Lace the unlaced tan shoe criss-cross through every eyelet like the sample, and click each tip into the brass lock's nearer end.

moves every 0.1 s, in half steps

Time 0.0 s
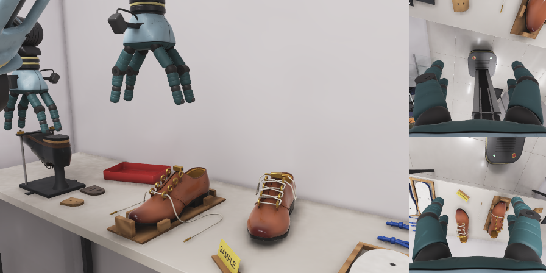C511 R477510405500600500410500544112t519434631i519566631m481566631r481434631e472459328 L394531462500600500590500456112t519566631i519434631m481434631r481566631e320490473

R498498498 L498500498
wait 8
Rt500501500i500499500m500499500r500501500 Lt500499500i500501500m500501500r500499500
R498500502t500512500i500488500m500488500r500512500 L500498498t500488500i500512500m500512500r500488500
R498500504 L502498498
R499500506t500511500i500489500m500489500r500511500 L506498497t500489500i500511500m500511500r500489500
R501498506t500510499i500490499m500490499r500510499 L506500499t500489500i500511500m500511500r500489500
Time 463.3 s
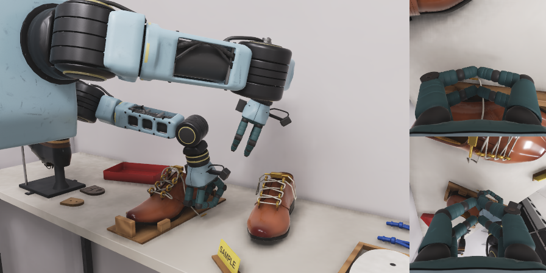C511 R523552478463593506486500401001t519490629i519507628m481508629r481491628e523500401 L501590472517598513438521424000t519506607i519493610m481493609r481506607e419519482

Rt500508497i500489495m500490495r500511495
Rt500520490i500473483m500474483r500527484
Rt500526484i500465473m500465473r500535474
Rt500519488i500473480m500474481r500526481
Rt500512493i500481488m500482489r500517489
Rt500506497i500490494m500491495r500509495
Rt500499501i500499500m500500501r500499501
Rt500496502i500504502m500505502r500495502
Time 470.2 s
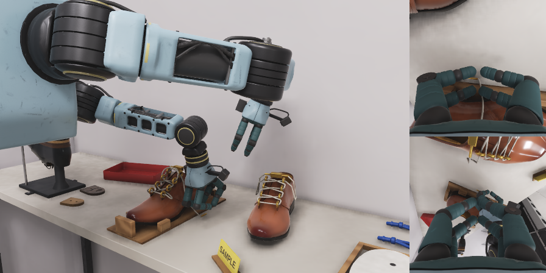C511 R523552478463593506486500401001t519490630i519507628m481508628r481491629e523500401 L500591472517598513438521424009t519513608i519488609m481488609r481512608e418520483

Rt500508496i500489495m500490495r500511495 L481518506
Rt500520489i500474483m500474483r500526483 L479520508t500501500m500497500r500503500
Rt500526484i500465473m500466474r500535474 L481518508i500500499
Rt500519489i500473481m500474482r500526482 L483514508m500501500r500499500
Rt500512493i500481488m500482489r500518489 L487510507t500499500
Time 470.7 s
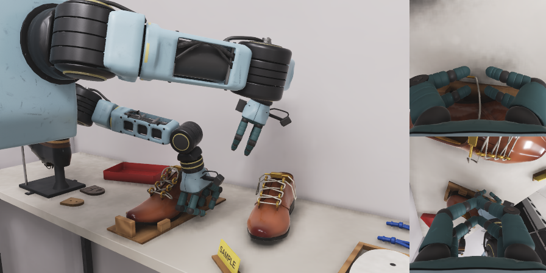C511 R523552478463593506486500401000t519494628i519504627m481504627r481495627e523500401 L497595474517598513438521424021t519519609i519481609m481481609r481519609e415522485

Rt500506497i500490495m500491495r500509495 L489506507i500501500
Rt500500501i500499500m500501500r500499500
Rt500497502i500504502m500505502r500495502 Lt500499500i500501500m500501500r500499500
Rt500497502i500504502
hold
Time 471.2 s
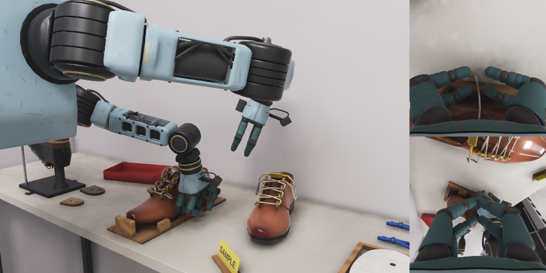C511 R523552478463593506486500401000t519491630i519507628m481508628r481491628e523500401 L496596475517598513438521424019t519517609i519482609m481483609r481518609e415522486

Rt500508496i500489494m500490495r500511495
Rt500519489i500474483m500474484r500526484
Rt500525483i500466473m500466474r500534474
Rt500518488i500474481m500474482r500526482
Rt500512494i500483489m500483490r500517490
Rt500505498i500492495m500492496r500508496
Rt500499501i500501501m500501501r500499501
Rt500496502i500505502m500505502r500495502
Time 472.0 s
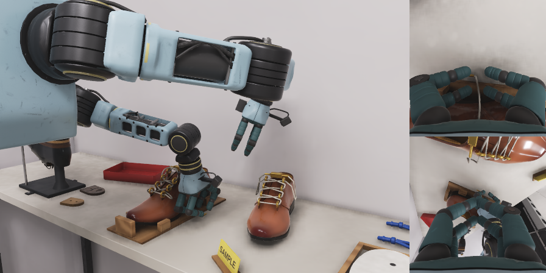C511 R523552478463593506486500401000t519492629i519505627m481506628r481493628e523500401 L496596475517598513438521424018t519517609i519483609m481483609r481517609e415522486

hold
Rt500499500i500501500m500502500r500499500
Rt500512494i500483491m500484491r500517491
Rt500523486i500469478m500470479r500531479
Rt500523485i500468475m500468476r500532476
Rt500516491i500477484m500477485r500522485
Rt500510495i500486491m500486492r500514492
Rt500503498i500495497m500495497r500505497
Rt500497502i500504502m500505502r500495502
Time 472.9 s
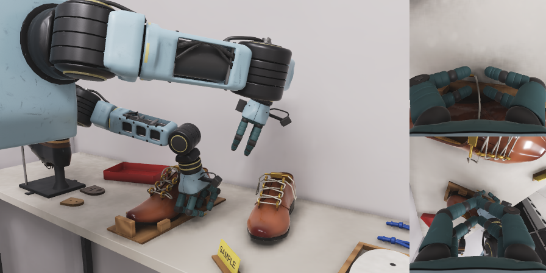C511 R523552478463593506486500401000t519493628i519504627m481505627r481494627e523500401 L496596475517598513438521424018t519517609i519483609m481483609r481517609e415522486

Rt500496502i500505502m500505502r500495502
hold
Rt500506497i500492496m500492496r500508496
Rt500518490i500476485m500476485r500525485
Rt500526483i500465473m500466474r500535474
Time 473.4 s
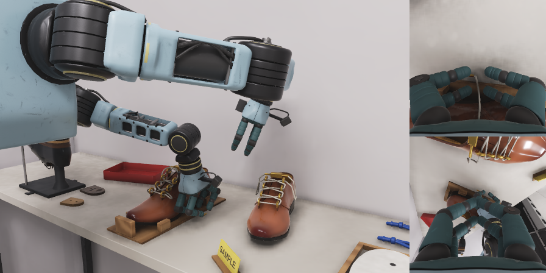C511 R523552478463593506486500401000t519494628i519504626m481505627r481495627e523500401 L496596475517598513438521424018t519517609i519483609m481483609r481517609e415522486

Rt500520488i500473480m500473481r500527481
Rt500513493i500481488m500481489r500518489
Rt500507497i500490495m500490495r500509495
Rt500501500i500499500m500499500r500501500
Rt500497502i500505502m500505502r500495502
Rm500505502r500495502
Rt500498501
Rt500507497i500491496m500491496r500509496
Rt500518490i500475485m500475485r500525485
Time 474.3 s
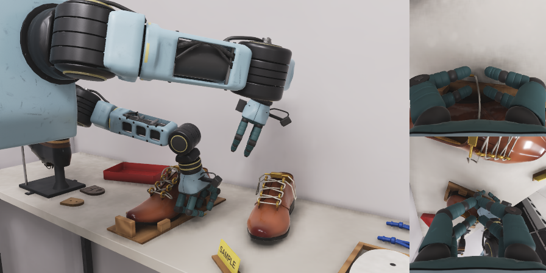C511 R523552478463593506486500401000t519492630i519507628m481508628r481491629e523500401 L496596475517598513438521424018t519517609i519483609m481483609r481517609e415522486

Rt500525483i500465473m500465473r500535473
Rt500519488i500473480m500474481r500526481
Rt500513493i500481488m500482489r500518489
Rt500506497i500490494m500491495r500509495
Rt500499500i500499499m500501500r500499500
Rt500497502i500504502m500505502r500495502
Rm500505502
Rt500498501
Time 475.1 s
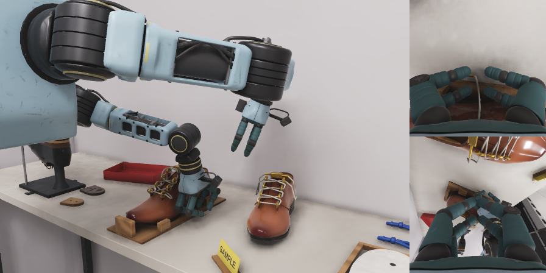C511 R523552478463593506486500401000t519491630i519507629m481509629r481490629e523500401 L496596475517598513438521424018t519517609i519483609m481483609r481517609e415522486

Rt500507497i500491496m500491496r500509496
Rt500518490i500475484m500475485r500525485
Rt500526483i500466472m500465473r500535473
Rt500520488i500472479m500473481r500527481
Rt500514492i500480487m500481488r500519488
Rt500507497i500489494m500490495r500510495
Rt500501500i500498499m500499500r500501500
Rt500497502i500504502m500505502r500495502
Rt500497501
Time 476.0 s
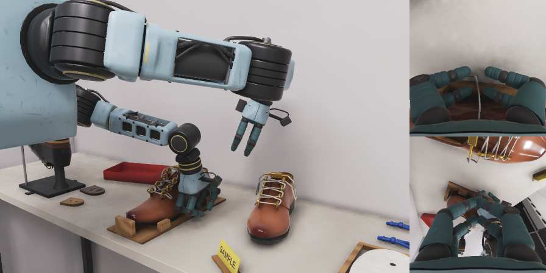C511 R523552478463593506486500401000t519492629i519505628m481506628r481492628e523500401 L496596475517598513438521424018t519517609i519483609m481483609r481517609e415522486

Ri500503501m500504501
Rt500507497i500491495m500491496r500509496
Rt500518490i500475484m500475485r500525485
Rt500526483i500466472m500466473r500535473
Rt500520487i500472479m500473480r500527480
Rt500513492i500480487m500481488r500519488 Lt500498500i500502500m500502500r500498500
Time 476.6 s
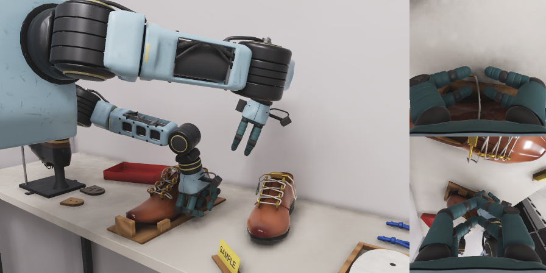C511 R523552478463593506486500401000t519494628i519504627m481504627r481495627e523500401 L496596475517598513438521424018t519517609i519483609m481483609r481517609e415522486

Rt500507496i500489494m500490494r500510494 Lt500495500i500505500m500505500r500496500
Rt500501500i500498500m500500499r500501500
Rt500497502i500504502m500505502r500495502 Lt500495500i500505500m500505500r500496500
Ri500504502m500505502 Lt500495500i500505500m500505500r500496500
Ri500503501 Lt500495500i500505500m500505500r500496500
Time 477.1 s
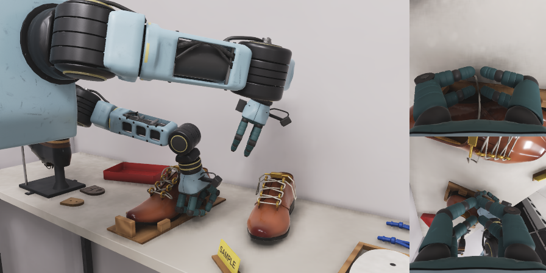C511 R523552478463593506486500401000t519491630i519507629m481509629r481491629e523500401 L496596475517598513438521424005t519510609i519489609m481489609r481512608e415522486

Rt500507497i500491495m500491496r500509496 Lt500495500i500505500m500505500r500496500
Rt500518490i500475484m500475485r500525485 Lt500495500i500505500m500505500r500496500
Rt500525483i500466473m500465473r500535474 Li500505500m500504500r500496500
Rt500519487i500473479m500473480r500527480 Lm500503500r500496501
Rt500513492i500481487m500481488r500519488 Lt500499499i500501499m500501499r500499500
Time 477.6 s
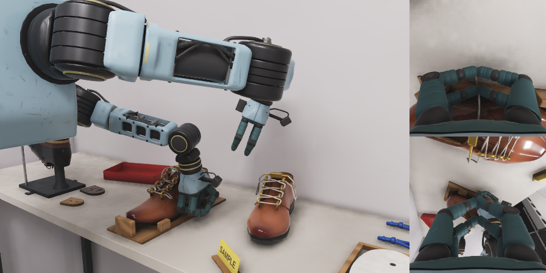C511 R523552478463593506486500401000t519494628i519504627m481505627r481495627e523500401 L496596475517598513438521424000t519506610i519493610m481494610r481507609e415522486

Rt500506497i500490494m500490495r500510495 Lt500497497i500505496m500505496r500496497
Rt500500501i500499500m500499500r500501500 Lt500494495i500509492m500509493r500492493
Rt500496502i500505502m500505502r500495502 Lt500492494i500513490m500512490r500489491
Lm500511491
Li500511491
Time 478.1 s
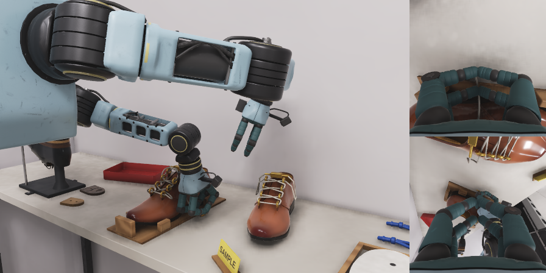C511 R523552478463593506486500401001t519490630i519507628m481509629r481491629e523500401 L496596475517598513438521424000t519505608i519494609m481496608r481506608e415522486

Rt500507497i500491496m500491496r500509496 Li500511491
Rt500519490i500475485m500475485r500525485
Rt500526483i500466473m500466473r500534473
Rt500521486i500471477m500471477r500529478
Rt500515491i500479485m500479485r500521486
Rt500509496i500487493m500488493r500512493
Rt500502499i500496498m500497498r500503498
Rt500496502i500505502m500505502r500495502
Rm500505502r500495502
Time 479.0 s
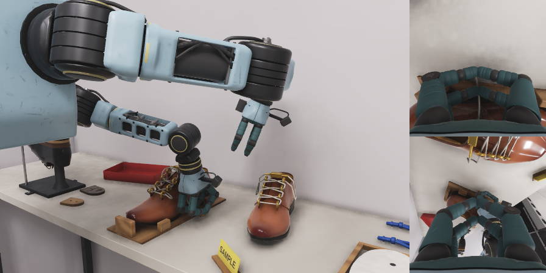C511 R523552478463593506486500401000t519491629i519506628m481507628r481492628e523500401 L496596475517598513438521424000t519505608i519494609m481496608r481506608e415522486

hold
Rt500506497i500493497m500493497r500507497
Rt500518490i500477486m500476486r500523486
Rt500526483i500465473m500465473r500535474
Rt500520488i500471479m500472480r500528480
Rt500514493i500480487m500481488r500520488
Rt500507496i500489493m500489493r500511494
Rt500505498i500492496m500493496r500507496 L496498498
Rt500498500i500501499m500501499r500500499 L498494496
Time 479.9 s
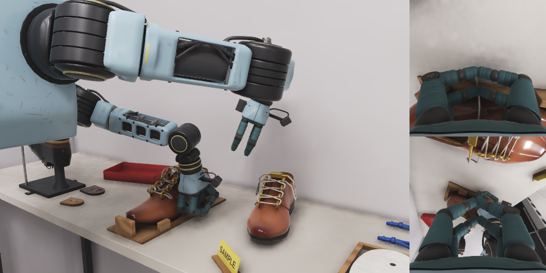C511 R523552478463593506486500401000t519493628i519504627m481505627r481494627e523500401 L496596475517598513438521424000t519505608i519494609m481496608r481506608e415522486

Rt500489503i500512503m500511503r500489503 L499486494
Rt500485503i500518504m500516504r500485504 L505478491498500498500
Rt500489503i500515504m500513504r500487504 L511470485496500496500
Rt500495501i500508502m500507502r500493502 L516460476489502493500t500494495i500510492m500509492r500491493
R498500496500504502500t500501500i500501501m500501501r500499501 L519450470483502492500t500497498i500505496m500504497r500496497
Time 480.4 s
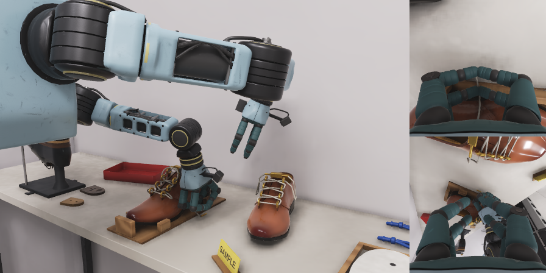C511 R523552478463593506486500401024t519480632i519520631m481519631r481481631e523500401 L498592472518598511438520424000t519505608i519494609m481496608r481506608e415521486

R497506490503512510500i500498500m500499500r500501500 L521438468481502490500t500501500i500500499m500500499r500501500e501482512
R498514484508524519500t500503499m500498500r500502500 L519426470481500490500m500499499e502478516
R501524474513538531500i500498500m500498500r500502500 L515418474485500489500r500501499
R503532466516548539500t500502500i500498500m500498500r500502500 L512414481487500493500r500500499
R502536462517556545500r500502500 L505414489491500495500
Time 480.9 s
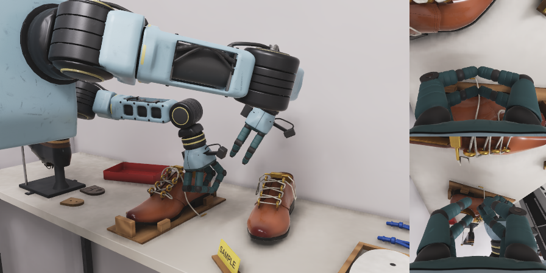C511 R523555475452586518468503405019t519483631i519518631m481517631r481482631e524504392 L502578467524597499439515422000t519506609i519493609m481494608r481508608e415517489

R496536458519556544500t500501500m500499500 L500414496
R484534459520552540500t500501500i500499500m500499500 L494416505m500501499r500499499
R468532459520546536500i500499500m500499500r500501500 L491422509
R453530456521540530500t500501500 L491434509m500502499
R443528455521536526500t500501500i500499500m500499500r500501500 L493450507m500502500r500498500
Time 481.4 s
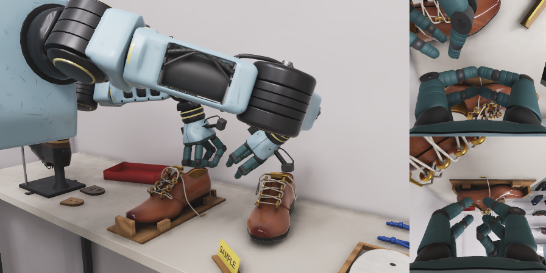C511 R520562467443567547437501422016t519484631i519516631m481516631r481484631e524510371 L502561467526597497439514422000t519506609i519493609m481494608r481508608e415512493

R437528456521534524500
R440526460518532520500 L496486502
R446522465516526518500
R459516474511520513500 Lm500502499
R474510485507512507500
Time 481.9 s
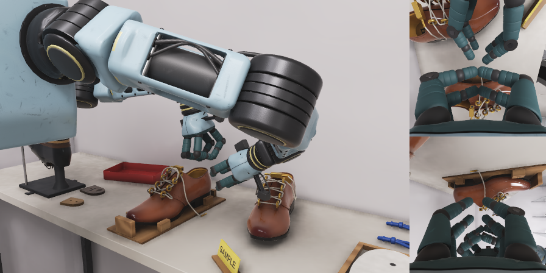C511 R509567460446552566422500437015t519485631i519516631m481515631r481485631e520509355 L501558468526597497439514422000t519506609i519493609m481495609r481508608e415511494

R487504493504506504500
hold
Lt500499499
hold
hold
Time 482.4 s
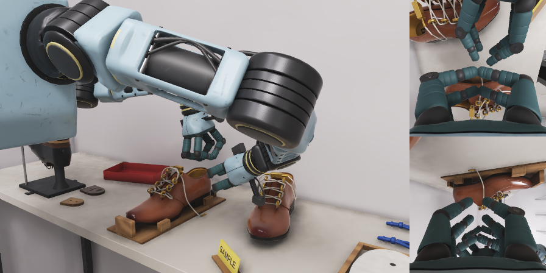C511 R508567460447550569421500439015t519485631i519515631m481515631r481485631e520509354 L501558468526597497439514422000t519506608i519493609m481495609r481508608e415511494

R503492490 Lm500501499r500499499
R512486481 L496500500t500504501i500497500m500496500r500503500
R525476465 L494514503502500500500t500510501i500491500m500490500r500507500
R534468454 L490532505504500502500t500512500i500489500m500488500r500509500e498502500
R539464446 L485554510508500503500t500509500e496512498
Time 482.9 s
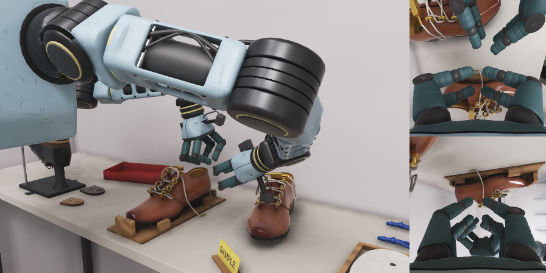C511 R512564454447550569421500439015t519485631i519515631m481515631r481485631e519506350 L501561468525597499439515422015t519516609i519485609m481486609r481514609e414511494

R541460446 L481574514511500505500t500504500e495520494
R535466452 L481586514513500507500i500498500m500498500e497524488
R526472463 L483594514513500509500
R516482476 L487596513515500509500
L489598511515500509500t500499500i500501500
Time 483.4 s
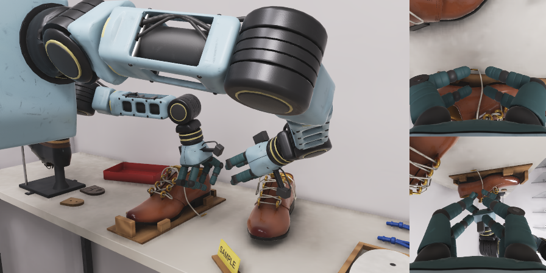C511 R519558446447550569421500439015t519485631i519515631m481515631r481485631e518499345 L498579471520598507438518424020t519518609i519482609m481483609r481517609e414516491

L491590509513500507500
L489580511511500505500
L489564511
L487554513504500502500
L487540513
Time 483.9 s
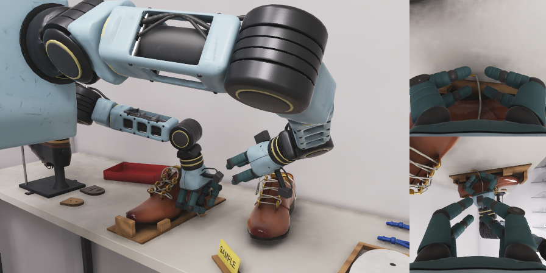C511 R519558446447550569421500439015t519485631i519515631m481515631r481485631e518498345 L497594474516598513438520425018t519517609i519483609m481483609r481517609e415521486

L485530512
L485518510
L487512507
L490506505
hold
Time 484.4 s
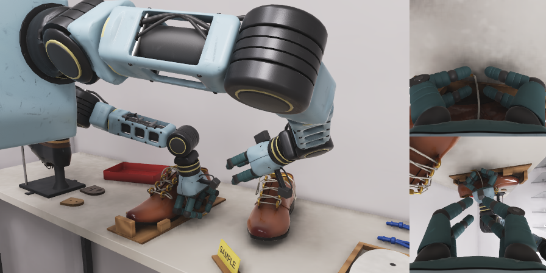C511 R519558446447550569421500439015t519485631i519515631m481515631r481485631e518498345 L495597476516598513438521425018t519517609i519483609m481483609r481517609e414523486

hold
hold
Lt500495500i500505500m500505500r500496500
hold
Lt500495500i500505500r500496500
Lt500495500i500505500m500505500r500496500
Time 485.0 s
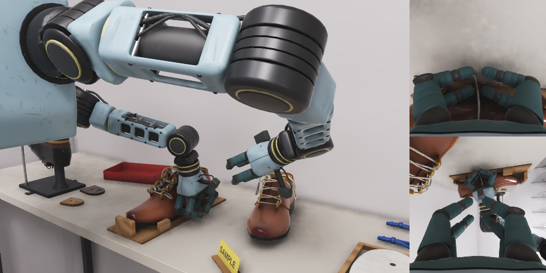C511 R519558446447550569421500439015t519485631i519515631m481515631r481485631e518498345 L495598476516598513438521425008t519512609i519488609m481487609r481514609e414523486

Lt500495500i500505500m500505500r500496500
Lt500495500i500505500m500505500r500496500
Lt500495500i500505500m500505500r500496500
Lt500495500i500505500m500505500r500496500
Lt500495500i500505500m500505500r500496500
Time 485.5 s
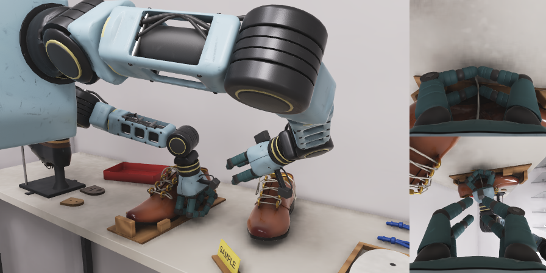C511 R519558446447550569421500439015t519485631i519515631m481515631r481485631e518498345 L495598476516598513438521425000t519506610i519493610m481493609r481509609e414523486

Lt500495500i500505500m500505500r500495500
Lt500495499i500506499m500501499r500499500
Lt500498498i500503497m500502498r500498498
Lt500495495i500507494m500506495r500494495
Lt500493493i500511491m500511492r500490493
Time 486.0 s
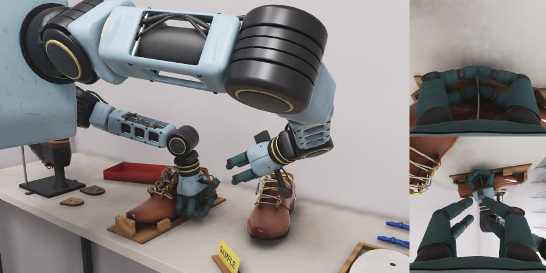C511 R519558446447550569421500439015t519485631i519515631m481515631r481485631e518498345 L495598476516598513438521425000t519504610i519493611m481493610r481509610e414523486

Lt500490492i500514488m500514489r500486490
Li500514488r500486490
hold
Lr500487490
hold
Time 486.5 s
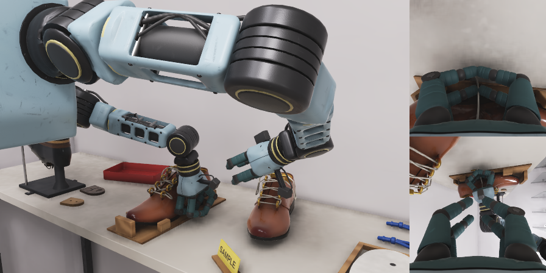C511 R519558446447550569421500439015t519485631i519515631m481515631r481485631e518498345 L495598476516598513438521425000t519504610i519494610m481494610r481508610e414523486

hold
hold
hold
hold
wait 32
L498494498
